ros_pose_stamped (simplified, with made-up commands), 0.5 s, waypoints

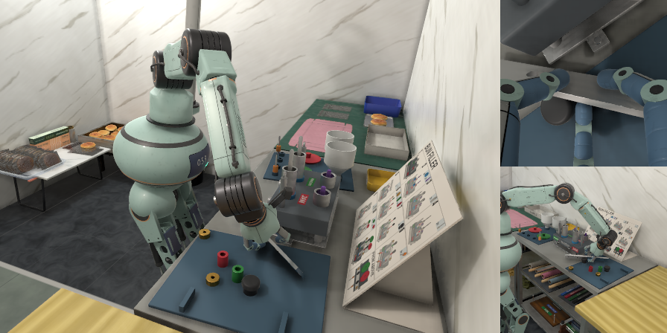R 438 -315 46, 10 64 -77, 45 -72 -54, 31, tips 0 -24 147, 20 12 146, -20 12 146. Base. Camera 604 -993 543, -29 87 -41, 94 34 5
pose: {position: {x: 0.4384, y: -0.3150, z: 0.0457}, orientation: {x: -0.918, y: -0.200, z: -0.124, w: 0.320}}
gripper: {position: 0.0313}
thumb: {thumb_x: 0.0000, thumb_y: -0.0239, thumb_z: 0.1469}
index: {index_x: 0.0202, index_y: 0.0118, index_z: 0.1464}
middle: {middle_x: -0.0205, middle_y: 0.0120, middle_z: 0.1464}
base: {forward: 0.0000, left: 0.0000, turn_left: 0.000}

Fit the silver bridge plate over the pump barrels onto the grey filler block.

pose: {position: {x: 0.4385, y: -0.3121, z: 0.0427}, orientation: {x: -0.918, y: -0.200, z: -0.124, w: 0.319}}
gripper: {position: 0.0217}
thumb: {thumb_x: 0.0000, thumb_y: -0.0179, thumb_z: 0.1469}
index: {index_x: 0.0162, index_y: 0.0098, index_z: 0.1464}
middle: {middle_x: -0.0165, middle_y: 0.0100, middle_z: 0.1464}
base: {forward: 0.0001, left: 0.0000, turn_left: 0.000}
